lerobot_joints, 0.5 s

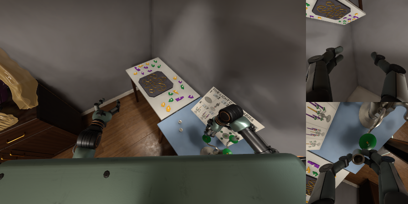R joints -20 45 123 42 -95 -137, 315 -362 1027, -1 0 -100, -94 34 1, 19, tips 0 -18 145, 12 18 146, -12 19 146. L joints -36 12 136 0 -24 -90, 450 242 1177, 96 -8 -25, 13 98 17, 68, tips 0 43 146, 12 -41 147, -12 -42 147. Torso joints 935. Base. Camera 120 -3 1683, 54 -1 -84, -2 -100 0
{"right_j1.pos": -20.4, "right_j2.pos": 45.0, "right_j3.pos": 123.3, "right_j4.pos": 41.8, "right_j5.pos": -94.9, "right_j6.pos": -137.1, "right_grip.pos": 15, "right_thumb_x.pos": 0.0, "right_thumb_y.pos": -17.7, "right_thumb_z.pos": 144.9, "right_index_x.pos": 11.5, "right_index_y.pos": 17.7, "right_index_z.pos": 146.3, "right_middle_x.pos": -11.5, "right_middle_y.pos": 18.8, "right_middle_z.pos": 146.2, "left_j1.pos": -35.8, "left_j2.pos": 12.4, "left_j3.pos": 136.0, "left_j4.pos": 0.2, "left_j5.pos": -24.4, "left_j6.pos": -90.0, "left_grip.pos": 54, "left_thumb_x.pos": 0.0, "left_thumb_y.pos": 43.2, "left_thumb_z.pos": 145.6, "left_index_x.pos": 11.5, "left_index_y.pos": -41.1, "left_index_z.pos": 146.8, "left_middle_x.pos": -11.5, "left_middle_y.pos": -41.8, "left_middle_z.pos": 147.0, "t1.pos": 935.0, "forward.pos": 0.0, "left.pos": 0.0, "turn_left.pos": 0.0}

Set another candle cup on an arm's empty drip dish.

{"right_j1.pos": -30.7, "right_j2.pos": 51.3, "right_j3.pos": 131.1, "right_j4.pos": 43.2, "right_j5.pos": -89.6, "right_j6.pos": -161.6, "right_grip.pos": 3, "right_thumb_x.pos": 0.0, "right_thumb_y.pos": -2.7, "right_thumb_z.pos": 138.8, "right_index_x.pos": 11.5, "right_index_y.pos": 5.7, "right_index_z.pos": 142.1, "right_middle_x.pos": -11.5, "right_middle_y.pos": 5.8, "right_middle_z.pos": 141.3, "left_j1.pos": -35.8, "left_j2.pos": 12.4, "left_j3.pos": 136.1, "left_j4.pos": 0.2, "left_j5.pos": -24.5, "left_j6.pos": -90.1, "left_grip.pos": 54, "left_thumb_x.pos": 0.0, "left_thumb_y.pos": 43.5, "left_thumb_z.pos": 145.5, "left_index_x.pos": 11.5, "left_index_y.pos": -41.4, "left_index_z.pos": 146.9, "left_middle_x.pos": -11.5, "left_middle_y.pos": -42.1, "left_middle_z.pos": 147.0, "t1.pos": 935.0, "forward.pos": 0.0, "left.pos": 0.1, "turn_left.pos": 0.0}
